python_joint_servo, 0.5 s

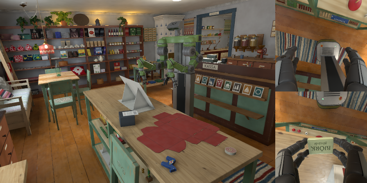R joints -5 -15 88 42 62 -150 -23, 511 -168 111, 1 1 -100, 1 100 1, 65, tips 18 -42 147, 18 39 147, -18 40 146, -18 -41 147. L joints -10 -57 94 81 108 162 -152, 362 142 106, 0 0 -100, 0 -100 0, 126, tips 18 74 147, 18 -74 147, -18 -74 147, -18 74 147. Torso joints 704. Base. Camera 1864 1306 607, -63 -72 -29, -74 67 -5
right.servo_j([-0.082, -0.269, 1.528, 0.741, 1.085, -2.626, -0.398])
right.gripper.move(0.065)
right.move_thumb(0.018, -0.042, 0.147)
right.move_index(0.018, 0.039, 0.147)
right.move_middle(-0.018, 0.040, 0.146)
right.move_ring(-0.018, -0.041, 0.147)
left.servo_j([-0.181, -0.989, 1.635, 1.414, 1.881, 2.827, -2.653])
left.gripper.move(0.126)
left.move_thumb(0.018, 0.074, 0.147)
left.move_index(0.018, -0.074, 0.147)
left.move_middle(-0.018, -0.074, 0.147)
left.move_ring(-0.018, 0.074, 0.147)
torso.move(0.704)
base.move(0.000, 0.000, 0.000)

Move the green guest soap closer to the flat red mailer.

right.servo_j([-0.088, -0.266, 1.528, 0.737, 1.082, -2.627, -0.393])
right.gripper.move(0.051)
right.move_thumb(0.018, -0.033, 0.146)
right.move_index(0.018, 0.025, 0.145)
right.move_middle(-0.018, 0.026, 0.145)
right.move_ring(-0.018, -0.027, 0.145)
left.servo_j([-0.171, -0.988, 1.632, 1.416, 1.886, 2.824, -2.658])
base.move(0.010, 0.018, -0.022)
